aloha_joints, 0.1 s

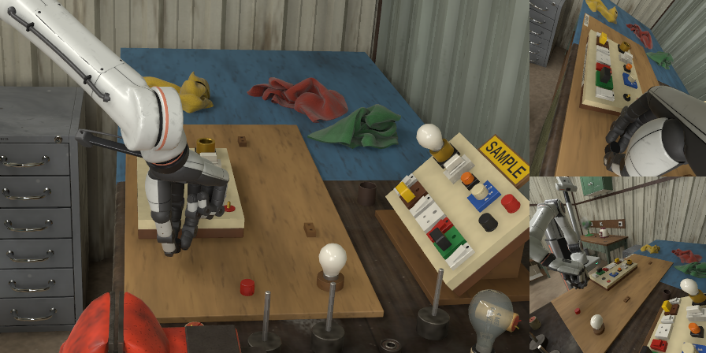R joints 56 22 94 9 92 -144, 444 -348 64, 0 -1 -100, 67 75 -1, 10, tips 22 50 176, 34 83 178, 9 80 178, -14 57 84, -30 57 76. Torso joints 329. Base. Camera 56 -1556 755, 37 83 -41, 92 -38 6
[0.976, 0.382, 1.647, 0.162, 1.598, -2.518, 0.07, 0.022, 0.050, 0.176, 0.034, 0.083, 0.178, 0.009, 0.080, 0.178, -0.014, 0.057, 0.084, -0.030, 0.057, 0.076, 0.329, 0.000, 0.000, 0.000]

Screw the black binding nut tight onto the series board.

[0.869, 0.387, 1.599, 0.109, 1.692, -2.566, 0.00, 0.023, 0.067, 0.171, 0.032, 0.075, 0.175, 0.008, 0.070, 0.174, -0.014, 0.058, 0.082, -0.030, 0.059, 0.073, 0.329, 0.000, 0.000, 0.000]
